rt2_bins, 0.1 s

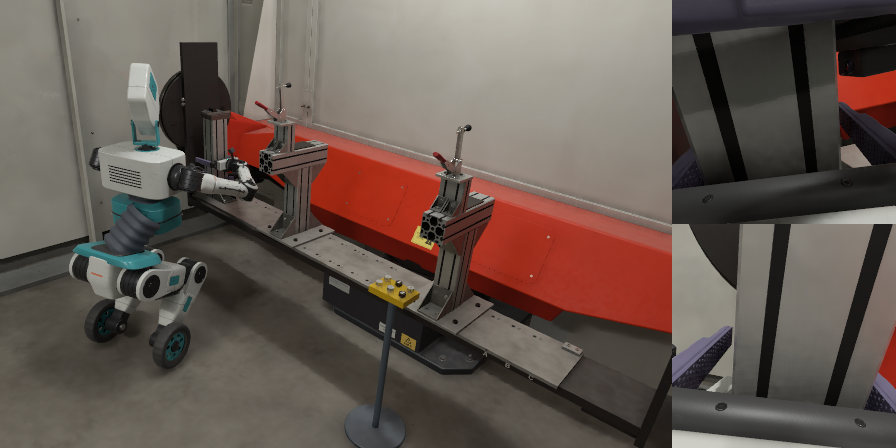R 627 100 222, 22 98 0, 98 -22 0, 128. L 667 14 128, 86 -52 2, -52 -86 0, 128. Base. Camera -1539 -1502 1043, 85 33 -41, 39 -92 7

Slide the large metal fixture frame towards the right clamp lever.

0 127 128 128 128 128 128 0 127 128 128 128 128 128 0 128 128 128
